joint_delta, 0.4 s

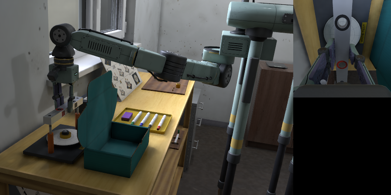R joints -70 101 82 58 -96 -103 101, 716 419 145, -1 0 -100, -100 0 1, 28. Torso joints 617. Base. Camera 228 1289 521, 21 -92 -32, -97 -25 7

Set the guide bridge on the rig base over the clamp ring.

R495491501511505506496487
